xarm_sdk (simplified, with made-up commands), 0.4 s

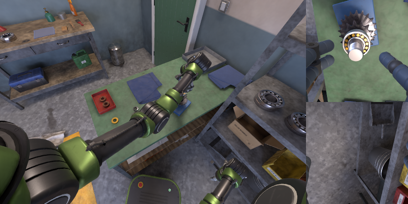R 288 -400 722, 32 -27 -91, 68 -60 42, 126, tips 0 -75 146, 12 74 147, -12 74 147. L 689 -102 1044, -1 -3 -100, 80 60 -3, 62, tips 0 40 145, 12 -39 146, -12 -39 146. Base. Camera 106 9 1642, 58 9 -81, 15 -99 0
right.set_servo_cartesian([288.1, -399.6, 721.6, 155.0, -0.4, 49.0])
right.set_gripper_position(850)
right.move_thumb(0.0, -74.9, 145.6)
right.move_index(11.5, 73.7, 146.7)
right.move_middle(-11.5, 73.7, 146.7)
left.set_servo_cartesian([688.5, -102.3, 1044.1, -178.5, 0.8, 126.7])
left.set_gripper_position(416)
left.move_thumb(0.0, 39.9, 145.3)
left.move_index(11.5, -38.8, 146.1)
left.move_middle(-11.5, -39.2, 146.5)
base.move(0.0, 0.0, 0.0)

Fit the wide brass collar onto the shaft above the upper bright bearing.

right.set_servo_cartesian([288.2, -399.5, 721.6, 154.9, -0.3, 49.0])
right.move_index(11.5, 73.6, 146.7)
right.move_middle(-11.5, 73.6, 146.7)
left.set_servo_cartesian([652.6, -22.3, 1053.2, -178.9, 0.3, 128.7])
left.set_gripper_position(419)
left.move_thumb(0.0, 40.6, 145.7)
left.move_index(11.5, -39.3, 146.1)
base.move(0.1, 0.0, 0.0)
